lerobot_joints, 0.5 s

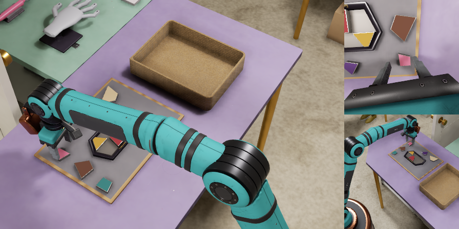R joints -18 24 79 0 77 -7, 852 252 52, -1 0 -100, -42 91 0, 59. Camera 0 584 1301, 46 -42 -79, -66 -75 1
{"j1.pos": -17.7, "j2.pos": 24.1, "j3.pos": 79.5, "j4.pos": -0.1, "j5.pos": 76.5, "j6.pos": -7.2, "grip.pos": 54}

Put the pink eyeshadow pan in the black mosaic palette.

{"j1.pos": -18.4, "j2.pos": 24.7, "j3.pos": 78.7, "j4.pos": -0.1, "j5.pos": 76.1, "j6.pos": -0.3, "grip.pos": 54}
